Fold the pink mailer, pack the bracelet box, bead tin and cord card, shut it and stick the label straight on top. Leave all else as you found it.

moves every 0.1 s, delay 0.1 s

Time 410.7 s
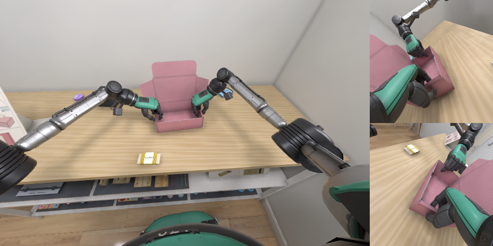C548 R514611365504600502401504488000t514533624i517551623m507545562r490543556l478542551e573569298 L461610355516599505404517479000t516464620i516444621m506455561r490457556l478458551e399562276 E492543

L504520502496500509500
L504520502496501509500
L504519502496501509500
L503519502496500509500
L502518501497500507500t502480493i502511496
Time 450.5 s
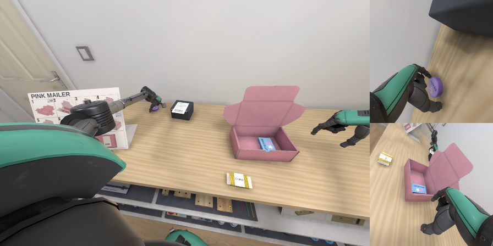C541 R621590325497599510424491564046t515505625i515589626m506543574r490541566l479539559e595550241 L433620435455587521457500410048t515496624i515410625m506457575r490460566l479461559e423556325 E535537

Lt500489500i500512500
Lt500490500i500512500
Lt500501500i500501500
Lt501496499i501505499m500500498r500500499l500500499
Lt501491499i501509499m500500497r500500497l500500497
Lt501490499m500500497
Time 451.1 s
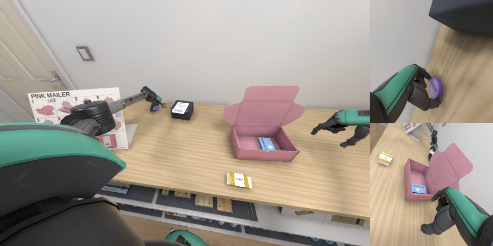C541 R621590325497599510424491564046t515505625i515589626m506543574r490541566l479539559e595550241 L433620435455587521457500410033t515487624i515421625m506457574r490460566l479461559e423556325 E535537

Lt501488499i501511499m500500497r500500497
Li501512499m500500497r500500497l501499498
Lm500500497l501499498
Lm500500497r500500497l500499498
hold
L500494500t500488499i501511498m500500497r500499497l500500498
L500482500
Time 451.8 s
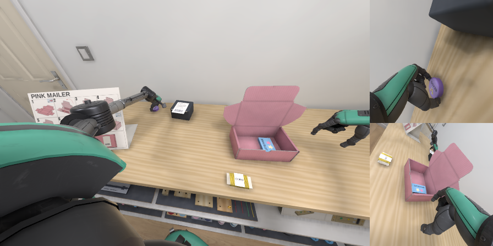C541 R621590325497599510424491564046t515505625i515589626m506543574r490541566l479539559e595550241 L433620435455587521457500410032t515486624i515423626m506457567r490460560l479459554e423556325 E535537

L503472497500501500500m500500497r500499498l500499498
L508468491500503501500
L516468482500505500500m500499498r499499499l500499498e475483491
L524467473500508500500e471481488
L530467467500510500500
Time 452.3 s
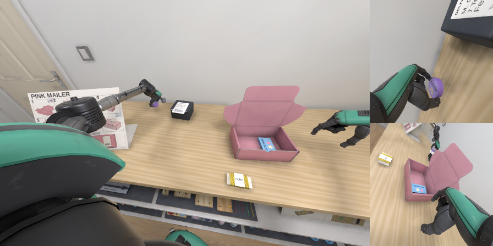C541 R621590325497599510424491564046t515505625i515589626m506543574r490541566l479539559e595550241 L437608432455586524454500411032t515486624i515423625m506456564r490459557l478458552e416551322 E535537

L533468463500512500500m500499499r500499499
L535473462499512500500
L537480460499512500500
L539488458499512500500
L540495457499512500500
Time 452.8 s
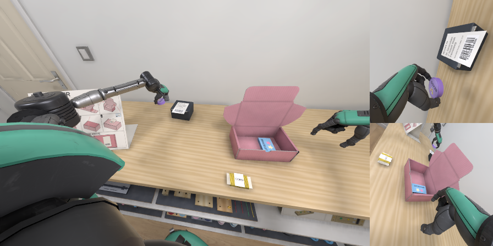C541 R621590325497599510424491564046t515505625i515589626m506543574r490541566l479539559e595550241 L453594414460586532438500422032t515486624i515423625m506455562r490458556l478458551e404544316 E535537

L542499456499512499500
L542500456499512499500
L542500456499512500500
L541501456499512500500
L541500456499512500500
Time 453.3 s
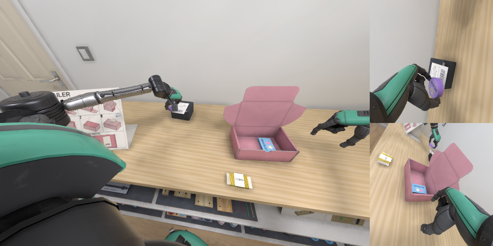C541 R621590325497599510424491564046t515505625i515589626m506543574r490541566l479539559e595550241 L474593393468586539423500436032t515486624i515423625m506455562r490458556l478458551e400542313 E535537

L541500456499512500500
L541500456500512500500e509503507
L541500456500512500500
L541499457499512500500
L541500457497512501500
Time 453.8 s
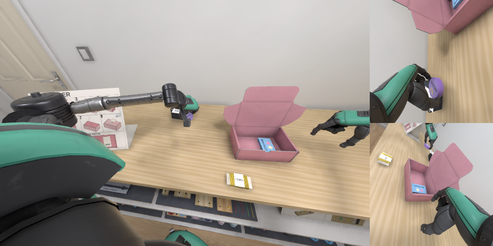C541 R621590325497599510424491564046t515505625i515589626m506543574r490541566l479539559e595550241 L495593372476586545412500453032t515486624i515423625m506455562r490458556l478458551e404544316 E535537

L541500458496512502500
L542499459496512502500
L544498461498512501500
L546497464501512499500
L548497471502512497500e537512513
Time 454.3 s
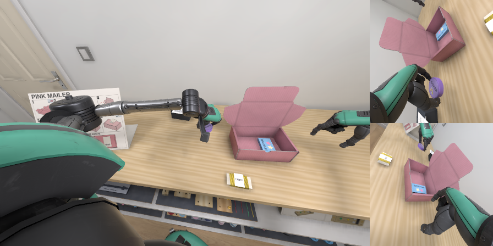C541 R621590325497599510424491564046t515505625i515589626m506543574r490541566l479539559e595550241 L516593351483588545404496473032t515486624i515423625m506455562r490458556l478458551e416551323 E535537

L551498480502512497500e540510512
L553500492502512498500e543510510
L555502502501512499500e545508508
L556503508500512499500e546505506
L557503512500512499500
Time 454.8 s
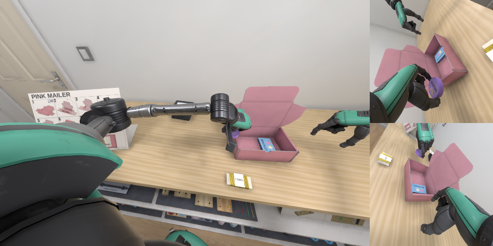C541 R621590325497599510424491564046t515505625i515589626m506543574r490541566l479539559e595550241 L542593343495587550400499493032t515486624i515423625m506455562r490458556l478458551e437557329 E535537

L545502510501509499500
L524501506501505499500
hold
hold
hold
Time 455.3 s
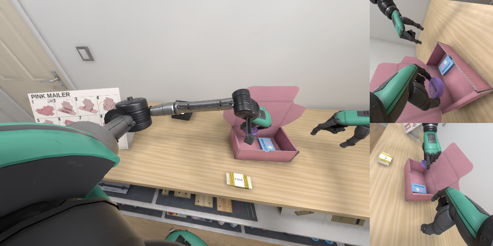C541 R621590325497599510424491564046t515505625i515589626m506543574r490541566l479539559e595550241 L560594347502587550400499506032t515486624i515423625m506455562r490458556l478458551e452557329 E535537

hold
hold
L500500500
L500500500
hold
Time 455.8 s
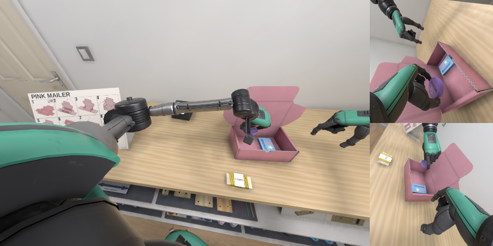C541 R621590325497599510424491564046t515505625i515589626m506543574r490541566l479539559e595550241 L560594347503586550400500506032t515486624i515423625m506455562r490458556l478458551e452557329 E535537

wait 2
L504511500
L508522501
L508531501
L506530501
L503532500
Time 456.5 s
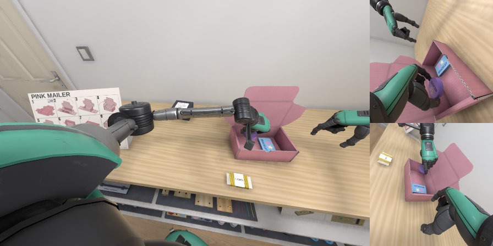C541 R621590325497599510424491564046t515505625i515589626m506543574r490541566l479539559e595550241 L563603347502587550400499505032t515486624i515423625m506455562r490458556l478458551e454560328 E535537

L501531500
L500529499
L500524500
L500518500
L500513500
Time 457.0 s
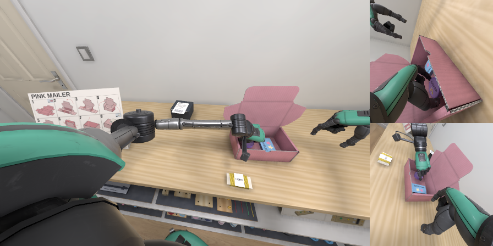C541 R621590325497599510424491564046t515505625i515589626m506543574r490541566l479539559e595550241 L563617347502586550400500506032t515486624i515423625m506455562r490458556l478458551e455567326 E535537

L500507499
hold
hold
L500500500499500500500
hold
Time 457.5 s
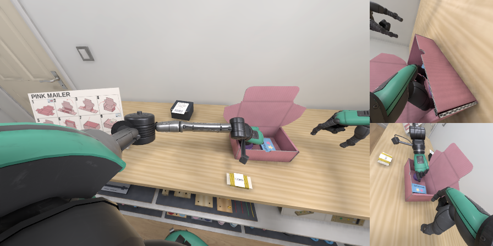C541 R621590325497599510424491564046t515505625i515589626m506543574r490541566l479539559e595550241 L563620347502586550400500506032t515486624i515423625m506455562r490458556l478458551e455568325 E535537

hold
hold
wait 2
L499498499
hold
hold
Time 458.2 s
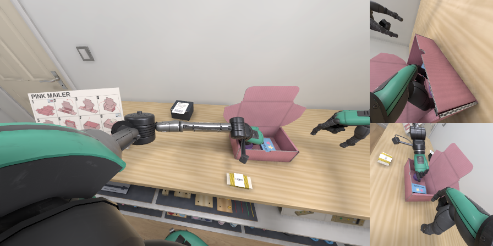C541 R621590325497599510424491564046t515505625i515589626m506543574r490541566l479539559e595550241 L563620347502587550400500506032t515486624i515423625m506455562r490458556l478458551e455568325 E535537

hold
R499498489500502500500 L500500500t500491499i501509499r500499500
R496497477499505499500 Lt500497500i500503500r500499500
R495498469498507499500 Lt500501500i500499500r500501500
R493497467499507499500 Lt500501500i500499500r500501500
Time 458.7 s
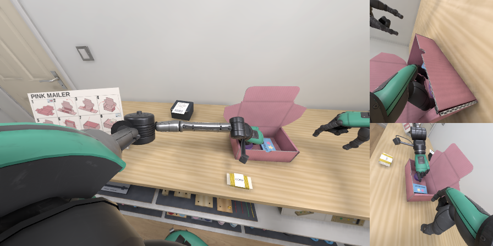C541 R620590321498600509426492567046t515505625i515589626m506543574r490541566l479539559e598556234 L563620347502587549400500506033t515486624i515422625m506455562r490457556l478458551e455568324 E535537

R491496459499508499500 L500496500t500502500i500498500
R489495450498510499500 L500493501t500502500i500498500e500494503
R488494443497512499500e511513432 L501485500t500505500i500494500m500501502r500500501l500501501
R487494441497513499500 L501477498t500507500i500491500m500501506r500502503
R487494441497513498500 L500466495i500493500r500501506l500501504
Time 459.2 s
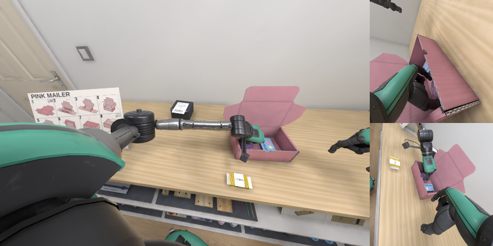C541 R616588300502600506438496578046t515505625i515589626m506543574r490541566l479539559e605568206 L563617347502587550400500506038t515490625i515418626m506455563r490458556l478458551e455566326 E535537

R488495446497511498500 L499459493m500500506l500501503
R492496465498507499500 L497456491499499500500m500500506r500500503l501501506
R496498486 L496459488498498499500r500500502
L492468483494495498500m500501503r500500502l501501504
L487478478490492497500t500499500m500500502r500500502l500500502
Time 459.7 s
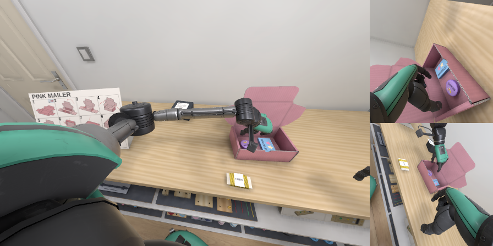C541 R611587279505600503450500587046t515505625i515589626m506543574r490541566l479539559e605565182 L563598344503587549400501504047t515496624i515412626m506456572r490460562l479460557e454560329 E535537

L483485472487489496500m500500501r500500502
L481488469486488495500r500500502l500500501e486501500
L480490468485487494500e485502499
L481492470486488495500e486503499
L488495481491492497500
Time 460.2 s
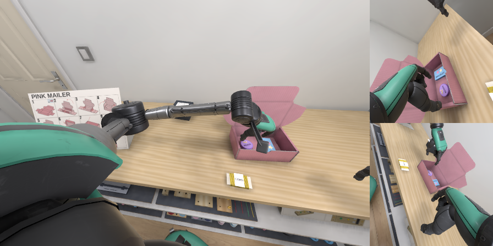C541 R611586279505600503450500587046t515505625i515589626m506543574r490541566l479539559e605565182 L555590329503595530401508486046t515495624i515412626m506456574r490460566l479461560e448560329 E535537

L495498492
hold
hold
hold
B501497503
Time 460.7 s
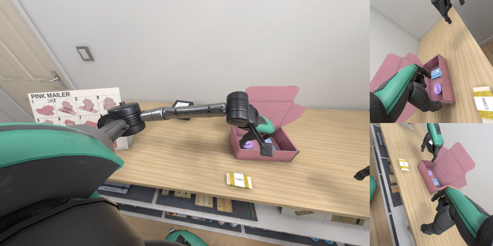C541 R611586279505600503450500587046t515505625i515589626m506543574r490541566l479539559e605565182 L552589324504597523403509478046t515495624i515412626m506456574r490460566l479461560e445561328 E535537

B502490510
B505478522
B508466534
R504501498 B512455546
B514446554
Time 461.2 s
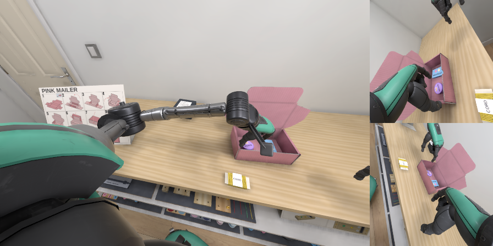C541 R611586279505600502450500587046t515505625i515589626m506543574r490541566l479539559e604565181 L552589324504597523403510478046t515495624i515412626m506456574r490460566l479461560e446561329 E535537

B517439562
B518435566
B519433569
B519433569
B518436567
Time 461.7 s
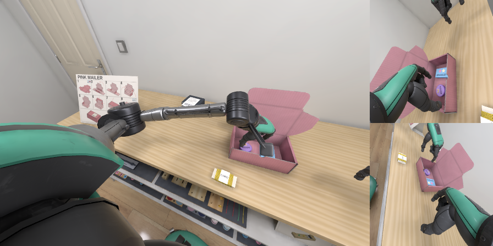C541 R611586279505600503450500587046t515505625i515589626m506543574r490541566l479539559e601565181 L552589324504597523403509478046t515495624i515412626m506456574r490460566l479461560e445561331 E535537

L500500501 B517440563
B515446556
B512454547
B509465536
B505477524
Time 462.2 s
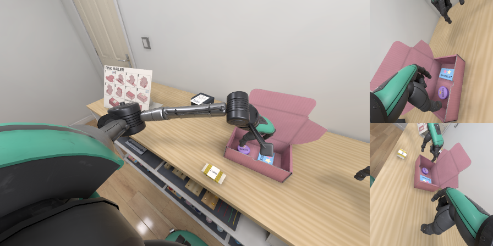C541 R611586279504600503450500587046t515505625i515589626m506543574r490541566l479539559e602565181 L552589324504597523403509478046t515495624i515412626m506456574r490460566l479461560e444561330 E535537

B503489512
hold
hold
hold
hold
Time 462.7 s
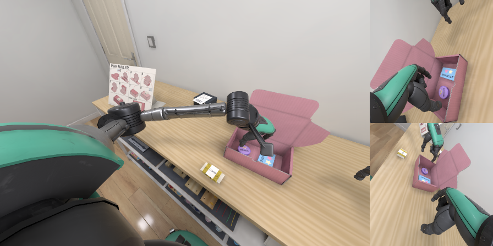C541 R611586279505600502450500587046t515505625i515589626m506543574r490541566l479539559e606565181 L552589324504597523403509478046t515495624i515412626m506456574r490460566l479461560e446561328 E535537

hold
L488503496499494503500
L474507494498487506500t500495500i500505500m500500499r500500499l500500499
L467510492497484509500t500499500i500501500m500500501r500500501l501500500
L468510492496484510500t500497500i500503500m500501500r499500500
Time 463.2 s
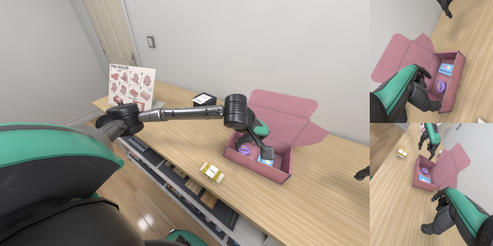C541 R611586279505600503450500587046t515505625i515589626m506543574r490541566l479539559e605565182 L545591322497598521405504468043t515493625i515414626m506456574r490460565l479461559e444561328 E535537

L471509492496484511500t500501500i500499500m500500501r500500501
L472509493496485511500
L473510493498485509500
L473512493499485506500
L474515492502485501500
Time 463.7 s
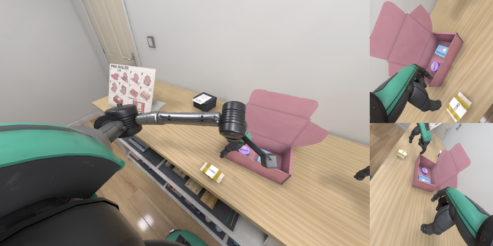C541 R611586279505600502450500587046t515505625i515589626m506543574r490541566l479539559e605565182 L530596318477597512418488444043t515493625i515414626m506456575r490460566l479461560e443562328 E535537

L474518492505485497500
L474520492508485495500
L476519493508487494500
L484512495505491496500
hold
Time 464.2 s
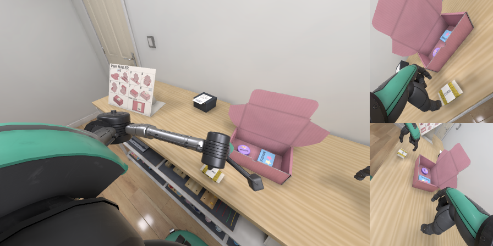C541 R611586279505600503450500587046t515505625i515589626m506543574r490541566l479539559e605565182 L518605315480597516433499425043t515493625i515414626m506456575r490460566l479461560e435566325 E535537

hold
L501500500
hold
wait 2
L499500501
hold
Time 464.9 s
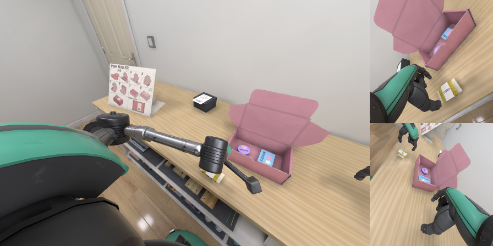C541 R611586279505600503450500587046t515505625i515589626m506543574r490541566l479539559e605565182 L517605314480597517435500424043t515493625i515414626m506456575r490460566l479461560e434567324 E535537

hold
hold
L498513497e498501499
L496524495501499500500
L496529495
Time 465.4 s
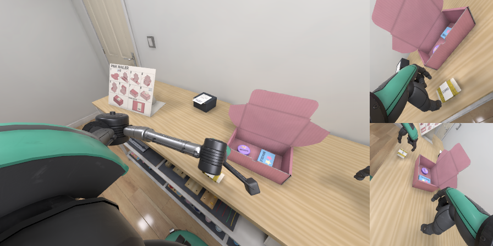C541 R611586279505600503450500587046t515505625i515589626m506543574r490541566l479539559e605565182 L517608314480597517435500424043t515493625i515414626m506456575r490460566l479461560e433567324 E535537

L497525497
L499523499
L500520500
L500512500
hold
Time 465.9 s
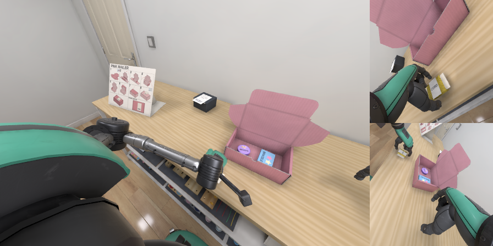C541 R611586279505600503450500587046t515505625i515589626m506543574r490541566l479539559e605565182 L516620313480596517435500424043t515493625i515414626m506456575r490460566l479461560e432571321 E535537

hold
hold
Lt500495500i500505500
Lt500490500i500510500
Lt500489500i500511500
Lt500490500i500512500
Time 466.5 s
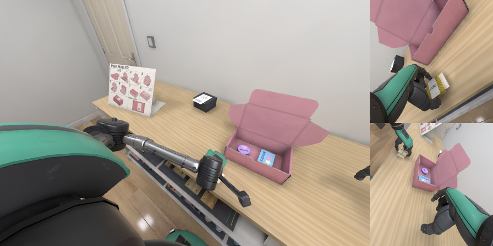C541 R611586279505600503450500587046t515505625i515589626m506543574r490541566l479539559e605565182 L516620313480596517435500424034t515487625i515420626m506456575r490460566l479461560e431571321 E535537

Lt500495500
Lt501499499i501504499m500500499r500500499l500500499
Lt501494499i501507498m500500497r500500497l500500498
Lt501490499i501510498l500500497
Li501509499m500500497r500500497
Lt501488499i501511499m500500497r500500497l501500497
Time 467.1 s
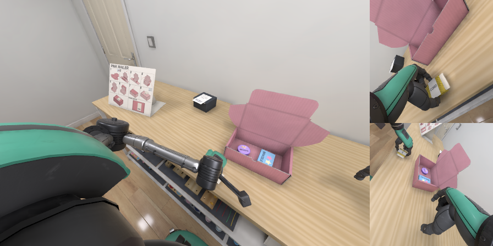C541 R611586279505600503450500587046t515505625i515589626m506543574r490541566l479539559e605565182 L516620313480596517435500424029t515485624i515425625m506456572r490460564l479461558e431571321 E535537

Lt500488498m500500497r500500497
Lm500500497r500500497l501499498
Lm500500497r500500497l500500498
L500498500
L500488500i501512498m500500497r500499497l500500498
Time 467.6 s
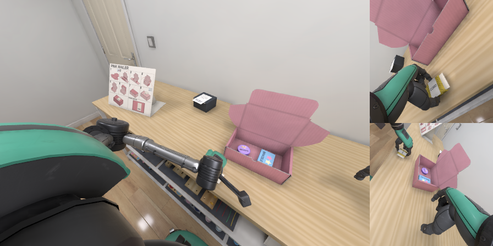C541 R611586279505600503450500587046t515505625i515589626m506543574r490541566l479539559e605565182 L516620313480596517435500424028t515484624i515425626m506456568r491460560l479460554e431571321 E535537

L500477500
L502471501499503501500t501489499m500500497
L505472501497506503500m500499498r499499499l500499499e506487508
L509474503494510505500
L512475504492513507500
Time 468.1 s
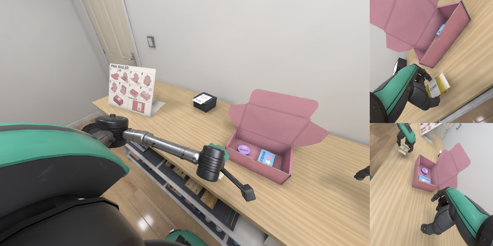C541 R611586279505600503450500587046t515505625i515589626m506543574r490541566l479539559e605565182 L517610313479596516432498426029t515484624i515425626m506456564r490459557l479460552e432568323 E535537

L514476505491515508500m500500499r500499499l500499499
L514477504492516508500
L515479504493517506500
L516481504494517504500
L518486505498516499500
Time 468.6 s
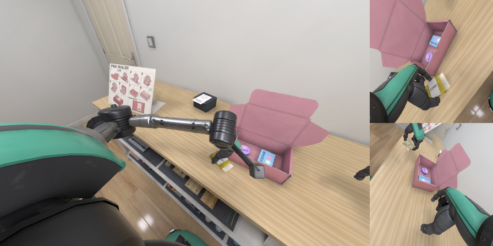C541 R611586279505600502450500587046t515505625i515589626m506543574r490541566l479539559e605565182 L523599315470595510418480447029t515484624i515425626m506455563r490458556l478458551e438561327 E535537

L520492506502516494500
L522496505505516491500
L522498505505516489500
L523498505505516489500
L523498507505517489500
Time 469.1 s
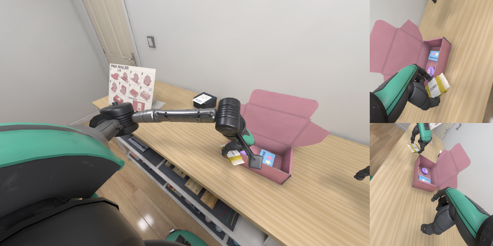C541 R611586279505600503450500587046t515505625i515589626m506543574r490541566l479539559e605565182 L534595318482597519405488472029t515484624i515425626m506455562r490458556l478458551e440560328 E535537

L526498507503518492500
L528499508502519495500e508497502
L530498509501520498500
L531498509500520499500
L531498509499521499500
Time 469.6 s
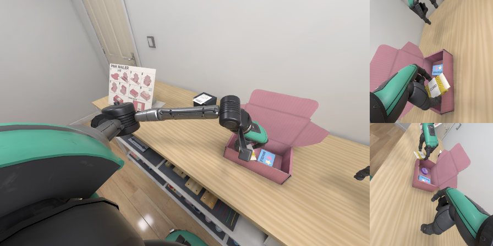C541 R611586279505600503450500587046t515505625i515589626m506543574r490541566l479539559e605565182 L548594322501596527400500503029t515484624i515425626m506455562r490458556l478458551e442560328 E535537

L531497509500521499500
L531497509500521499500
L531497509500520500500
L531498509500521500500
L529498509501520499500
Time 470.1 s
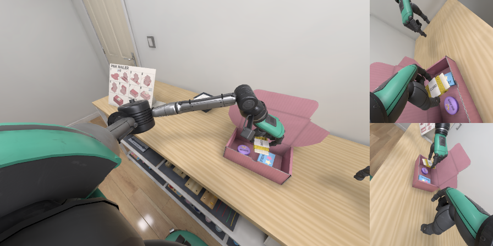C541 R611586279505600502450500587046t515505625i515589626m506543574r490541566l479539559e605565182 L564593326510597523407500538029t515484624i515425626m506455562r490458556l478458551e456559329 E535537

L519499506501513499500
L507499502
hold
hold
hold
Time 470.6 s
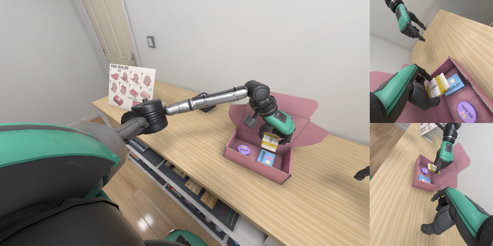C541 R611586279505600502450500587046t515505625i515589626m506543574r490541566l479539559e605565182 L572593329514597522416500555029t515484624i515425626m506455562r490458556l478458551e465558327 E535537

L503513497
L506526494
L506536493
L505535495t500489498r500499500
L502533497
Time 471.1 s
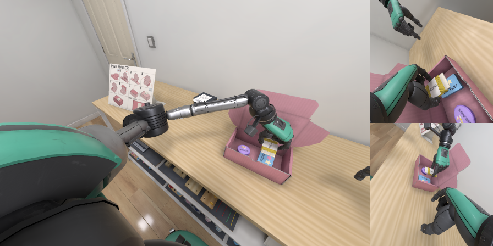C541 R611586279505600502450500587046t515505625i515589626m506543574r490541566l479539559e605565182 L574601327514597522416500554029t515484624i515425626m506455562r490458556l478458551e466562326 E535537

L501529498
L500524500e499506497
L500517500
L499509500
hold
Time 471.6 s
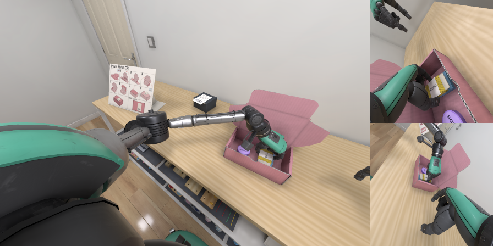C541 R611586279505600503450500587046t515505625i515589626m506543574r490541566l479539559e605565182 L574615326514597522416500554029t515484624i515425626m506455562r490457556l478458551e466567324 E535537

hold
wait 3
L500499500
hold
L500499500
hold
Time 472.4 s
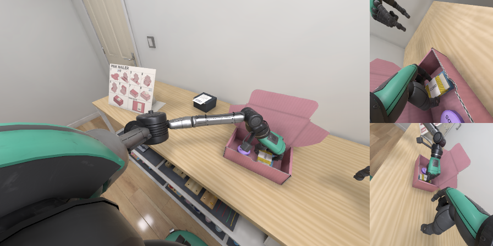C541 R611586279505600503450500587046t515505625i515589626m506543574r490541566l479539559e605565182 L574616326514597522416500554029t515484624i515425626m506455562r490457556l478458551e466567324 E535537

L500499500
hold
E492501
E468505
E435511
E401516
E381520
E379520
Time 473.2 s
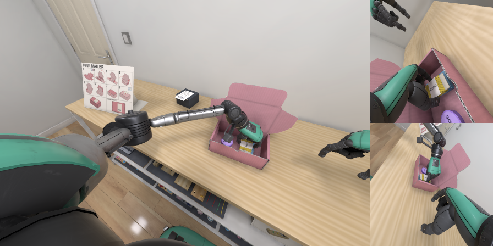C543 R599586301504600503434500576046t515505625i515589626m506543574r490541566l479539559e612564204 L554615340510597524407500537029t515484624i515425626m506455562r490457556l478458551e448566317 E524539

E397517
E431511
hold
hold
hold
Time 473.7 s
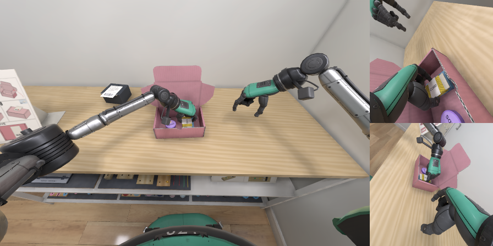C548 R554584341502600505407500537046t515505625i515589626m506543574r490541566l479539559e610563262 L495613356498597526400500490029t515484624i515425626m506455562r490457556l478458551e413565286 E497543

hold
hold
hold
R490496503504494502500t500501500i500499500 Lt500491499i501510498
R480492506508487504500t500507500i500493500 L500499500t500497500i501504500
R475490507510483506500t500511500i500489500 L500497500t500501500i500499500
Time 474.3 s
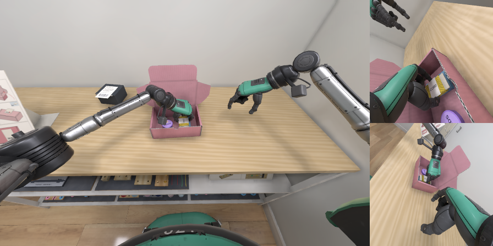C548 R550583343500600508405497530045t515505625i515588626m506543574r490541566l479539559e609563264 L493613356497597526401500489029t515484624i515425625m506455562r490457556l478458551e411565285 E496543

R475490507510483506500t500511500i500489500 L500493500t500501500i500498500
R475490507510484506500t500500499i500499500 L501485499t500502500i500498500
R475490508510484505500t500504499i500495499m500500499r500500499l500500499 L501477497t500502500i500498500
R476490508510484505500t500501500i500497500m500500501r500500501l500499500 L501468495t500505500i500495500m500500501r500500501l500500501
R476490508510484506500t500504500 L499461492t500509500i500489500m500501506r500502504l500501503
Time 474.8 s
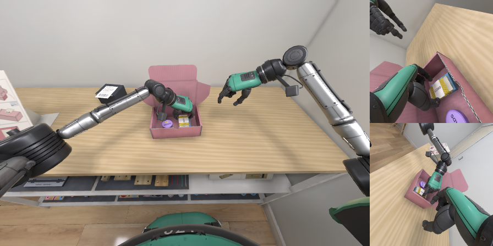C548 R537578348486596523401486501030t515515624i515577625m506543574r490541565l479539559e602568271 L494607355497596526401500489034t514487624i515422626m506455562r490457556l478458551e411563285 E496543

R476491508510484506500i500498500m500500501r500500501 L491459491500501499500r500501503
R477491507509484505500t500507500i500493499m500500498r500500498l500501499 L480462490501502498500m500500506r500502506l501502505
R484494504506490503500t500501500i500499500m500500499r500500499l500501500 L464469491502504496500t501501500m500500506r500501504l500500503
R493497502503496502500i500502500r500499500 L451474491503506495500m500500505r500500504l500500503
Rm500500501r500500501 L442478492503506494500m500500504r500500502l500500502e458495470
